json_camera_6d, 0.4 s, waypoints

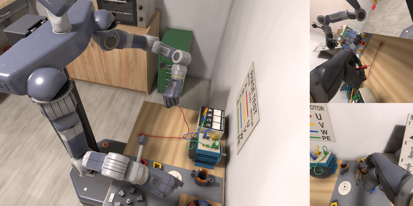R 60 268 747, 37 28 89, 83 33 -45, 9, tips 17 30 106, 18 64 108, 6 44 74, -10 41 66, -21 39 60. L 86 16 1025, 20 79 58, 59 -57 58, 1, tips 18 -35 106, 18 -57 107, 7 -45 62, -10 -43 56, -22 -42 51. Base. Camera 1743, 1 -67 -74
{"right": {"position": [0.060, 0.268, 0.747], "rotation": [0.418, -0.902, 0.110, 0.832, 0.331, -0.446], "gripper": 0.009, "thumb": [0.017, 0.030, 0.106], "index": [0.018, 0.064, 0.108], "middle": [0.006, 0.044, 0.074], "ring": [-0.010, 0.041, 0.066], "little": [-0.021, 0.039, 0.060]}, "left": {"position": [0.086, 0.016, 1.025], "rotation": [-0.786, -0.224, 0.576, 0.587, -0.566, 0.579], "gripper": 0.001, "thumb": [0.018, -0.035, 0.106], "index": [0.018, -0.057, 0.107], "middle": [0.007, -0.045, 0.062], "ring": [-0.010, -0.043, 0.056], "little": [-0.022, -0.042, 0.051]}, "base": [0.000, 0.000, 0.000]}

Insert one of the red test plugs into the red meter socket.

{"right": {"position": [0.060, 0.269, 0.748], "rotation": [0.418, -0.902, 0.110, 0.832, 0.331, -0.446], "gripper": 0.009, "thumb": [0.017, 0.030, 0.106], "index": [0.018, 0.064, 0.108], "middle": [0.006, 0.044, 0.073], "ring": [-0.010, 0.041, 0.065], "little": [-0.021, 0.039, 0.059]}, "left": {"position": [0.183, -0.007, 1.017], "rotation": [-0.547, 0.099, 0.831, 0.711, -0.469, 0.524], "gripper": 0.000, "thumb": [0.019, -0.044, 0.101], "index": [0.020, -0.048, 0.102], "middle": [0.007, -0.045, 0.062], "ring": [-0.010, -0.043, 0.055], "little": [-0.022, -0.042, 0.051]}, "base": [0.000, 0.000, 0.000]}
